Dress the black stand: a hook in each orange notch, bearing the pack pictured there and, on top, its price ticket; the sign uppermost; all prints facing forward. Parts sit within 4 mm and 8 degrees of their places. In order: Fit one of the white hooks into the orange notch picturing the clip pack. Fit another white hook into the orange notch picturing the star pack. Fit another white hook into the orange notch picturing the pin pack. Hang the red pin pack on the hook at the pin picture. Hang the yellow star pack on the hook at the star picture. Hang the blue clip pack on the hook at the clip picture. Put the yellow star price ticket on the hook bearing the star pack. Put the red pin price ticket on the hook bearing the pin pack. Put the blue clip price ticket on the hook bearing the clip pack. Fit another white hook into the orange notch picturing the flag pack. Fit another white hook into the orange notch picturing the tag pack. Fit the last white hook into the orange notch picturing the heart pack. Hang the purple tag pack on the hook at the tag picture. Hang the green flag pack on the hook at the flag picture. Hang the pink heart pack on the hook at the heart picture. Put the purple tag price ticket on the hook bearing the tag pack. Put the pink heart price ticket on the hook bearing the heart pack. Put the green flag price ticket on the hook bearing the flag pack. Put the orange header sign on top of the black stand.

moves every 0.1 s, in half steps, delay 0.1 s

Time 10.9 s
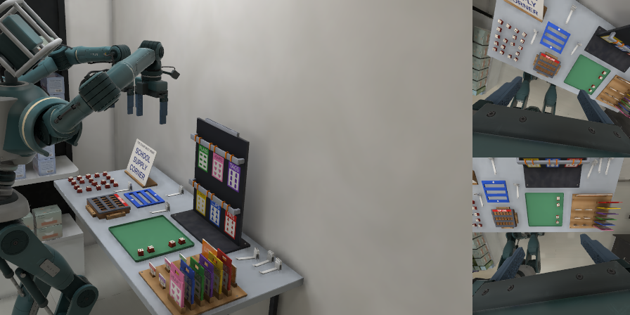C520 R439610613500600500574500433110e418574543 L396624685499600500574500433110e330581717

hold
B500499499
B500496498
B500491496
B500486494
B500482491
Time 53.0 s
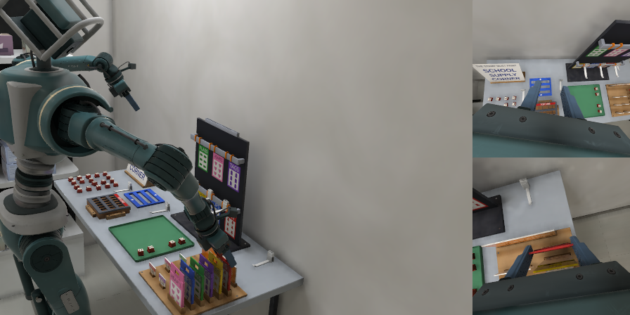C520 R506698554540587530558501418073e471599482 L409623696554582518534499406040e306589690

R491436522
R481428544501500502500
R472434569
R468444587
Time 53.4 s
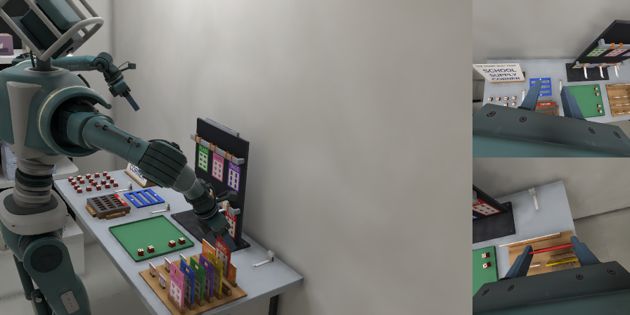C520 R504684558540587530558501418073e469596479 L409623696554582519534499406040e306589690

R465456599
R463468603
R462480606e548504599
R462492606e542506609
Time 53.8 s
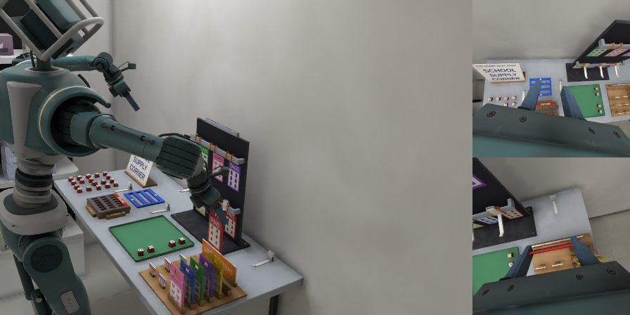C520 R497674578540587530558501418073e477596492 L409623696554582519534499406040e306589690

R462504606e534510615
R459520601e523522613
R460544590e513532603
R465562574
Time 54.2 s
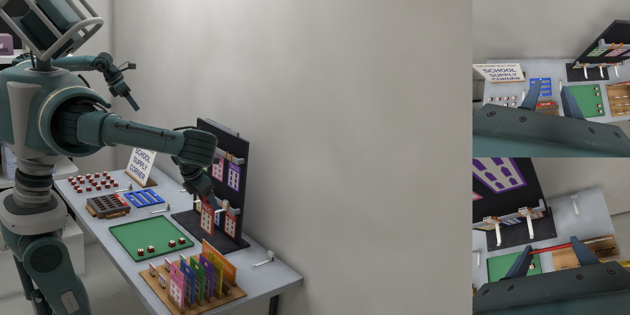C520 R490674598540587530558502418073e485598516 L409623696554582519534499406040e306589690

R482570549
R499566528
R511550514
R512530509
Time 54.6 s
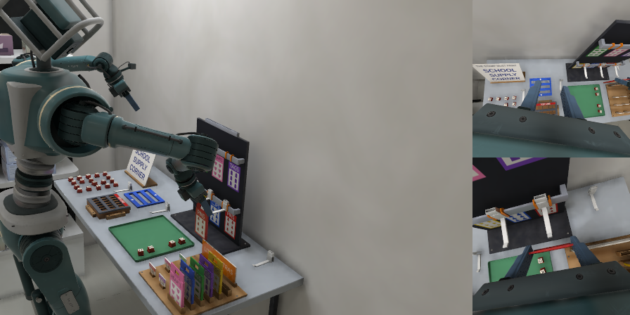C520 R484689612540587530558502418073e484608531 L409623696554582518534499406040e306589690

R508512504
hold
hold
R509500506
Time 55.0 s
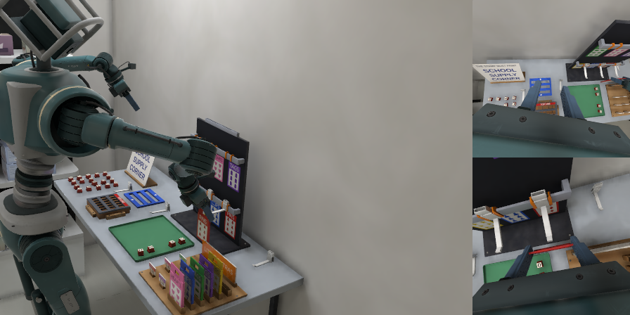C520 R486693613539587530558502418073e484610532 L409623696554582518534499406040e306589690

R518500514500500497500
R523504518e499496516
R523508518
R527506520
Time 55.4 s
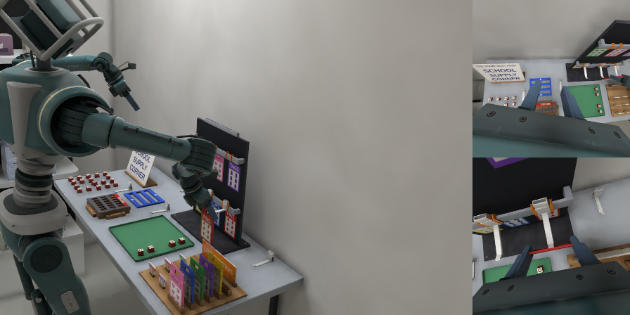C520 R490694616540586530558501418073e484610534 L409623696554582519534499406040e306589690

R527504520
R524502519
R520502513
R512502509
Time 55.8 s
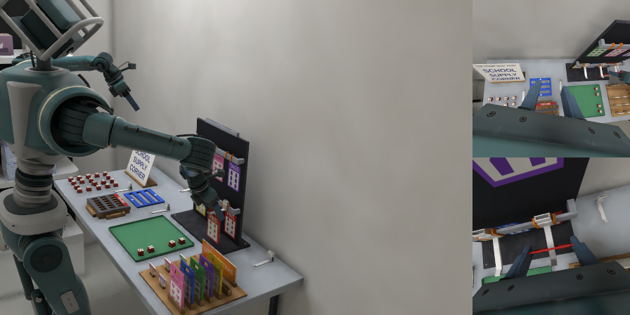C520 R494694619540586530558501418073e483610537 L409623696554582518534499406040e306589690

R508502507
hold
hold
hold
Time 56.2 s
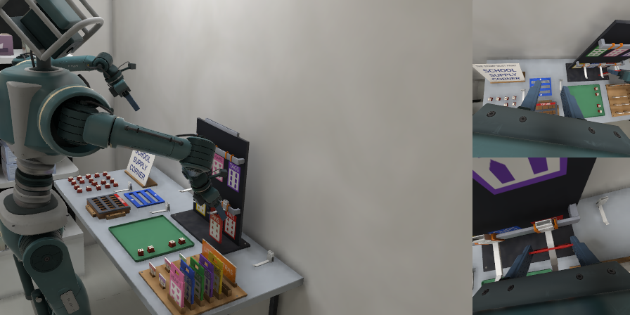C520 R496695621540586530558502418073e483610538 L409623696554582518534499406040e306589690

R502500499500500500514
hold
R500500500
hold
hold
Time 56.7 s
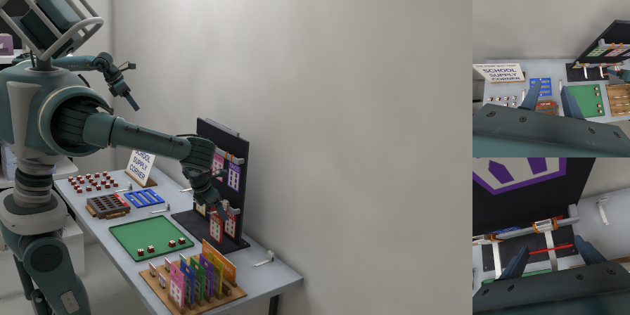C520 R496695621540586530558502418087e483610538 L409623696554582518534499406040e306589690

hold
R494494495
R486486488
R473474478e507482480
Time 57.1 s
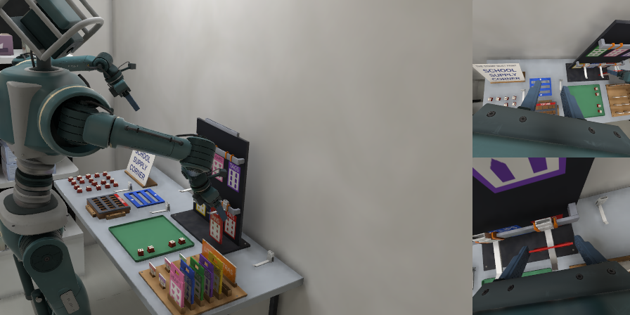C520 R495694620540586530558501418087e483610538 L409623696554582518534499406040e306589690

R461466465e509476468
R460460440
R465460421
R480464407
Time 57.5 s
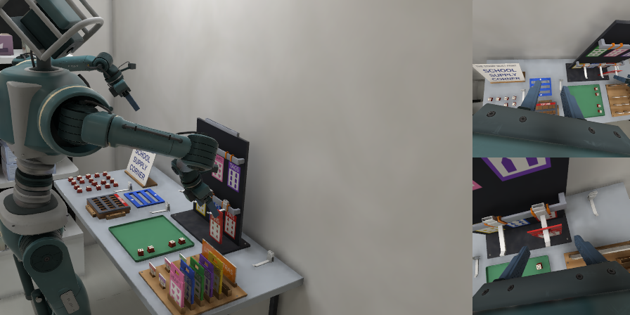C520 R489688613540586530558502419087e485606530 L409623696554582518534499406040e306589690

R495470401
R510474397498500501500e486468395
R518478398e476470392
R524484399e466474388
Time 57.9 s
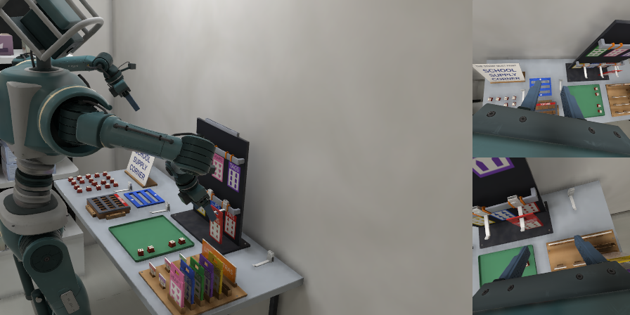C520 R488680589540586530558501419087e483601509 L409624696554582518534499406040e306589690

R527490397e455478391
R531498399
R531508401
R530522404
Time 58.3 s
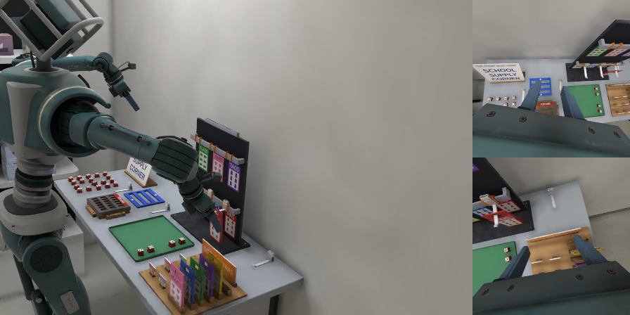C520 R494678568540586530558501419087e474596486 L409623696554582518534499406040e306589690

R528538408
R523554428
R515564451
R509564476
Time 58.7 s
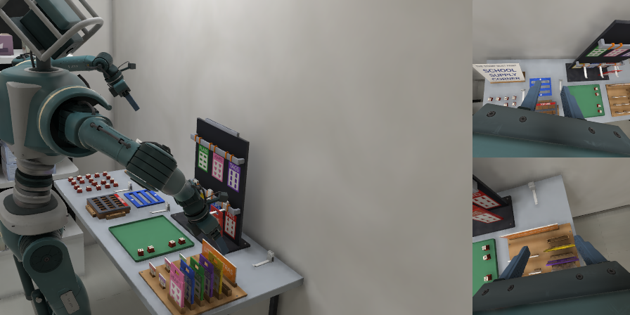C520 R499686552540586530558501419087e464596474 L409623696554582518534499406040e306589690

R504560492
R502546499
R500530500
hold
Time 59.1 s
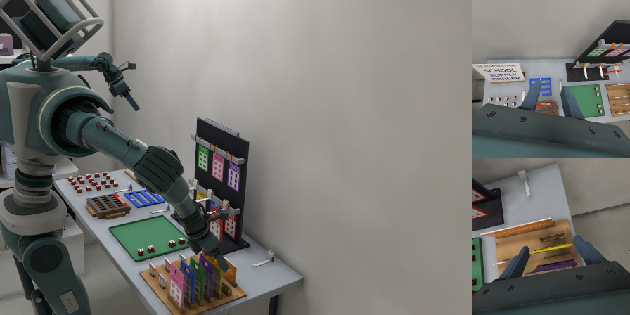C520 R500699549540587530558501419087e467599477 L409623696554582518534499406040e306589690

R498504501
hold
R500500500
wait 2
R500500500500500500482
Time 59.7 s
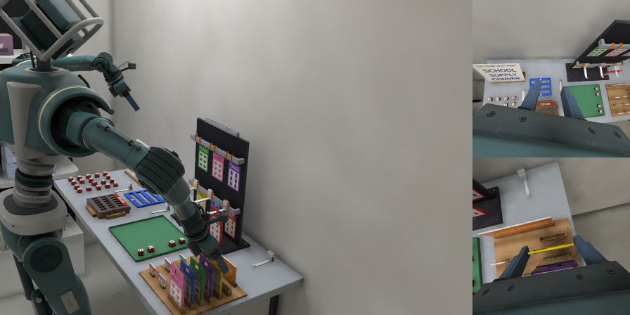C520 R500700549540587530558501419087e467600478 L409623696554582518534499406040e306589690

hold
hold
hold
hold
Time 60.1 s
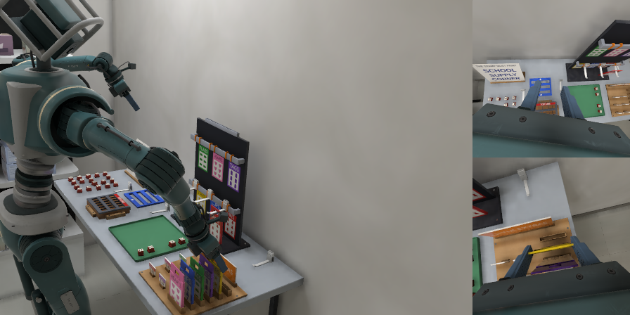C520 R500700549540587530558501419074e467600478 L409623696554582518534499406040e306589690

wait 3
R500488500
R500476500
R498460501
R496450505
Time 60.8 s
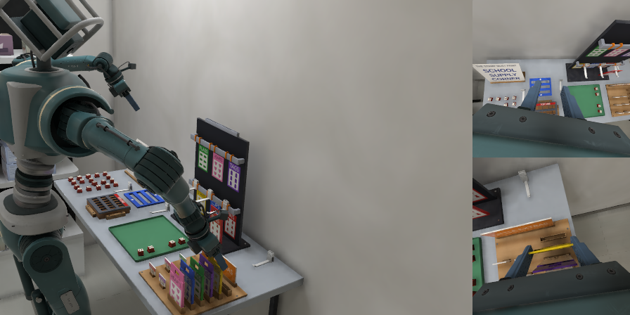C520 R500697549540587530558501419073e467599477 L409623696554582518534499406040e306589690

R488440521
R477436542
R462442566
R452452586
